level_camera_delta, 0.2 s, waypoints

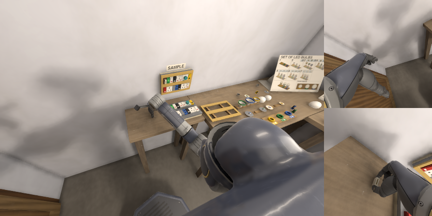R -72 564 509, 0 100 0, -29 0 96, 12, tips 15 27 124, 15 64 126, 7 44 67, -9 40 59, -21 41 54. L -467 271 30, 0 100 0, 57 0 -82, 96, tips 15 12 123, 21 -106 124, 4 -106 125, -13 -107 122, -28 -104 102. Base. Head -35 45. Camera 585, 0 70 71, 100 0 0

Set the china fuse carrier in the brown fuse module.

R501478501500500500488t502517495i503482494m500500497r499501498l500501498 L500500500 B500500500
